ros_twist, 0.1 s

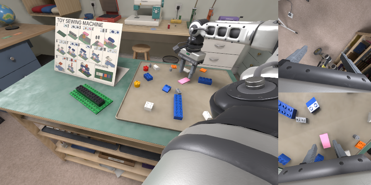R 286 -613 63, 0 1 -100, 95 -30 0, 52. L 300 471 123, 0 0 -100, 72 -69 0, 110. Base. Head -47 42. Camera 97 -61 407, 51 -54 -67, -73 -68 0

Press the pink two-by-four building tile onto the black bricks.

right_twist: {linear: {x: 0.004, y: -0.013, z: -0.027}, angular: {x: 0.00, y: 0.00, z: 0.00}}
right_gripper: {position: 0.052}
left_twist: {linear: {x: 0.000, y: 0.000, z: 0.000}, angular: {x: 0.00, y: 0.00, z: 0.00}}
left_gripper: {position: 0.110}
cmd_vel: {linear: {x: 0.000, y: 0.000}, angular: {z: 0.00}}
head: {pan: 0.00, tilt: 0.00}
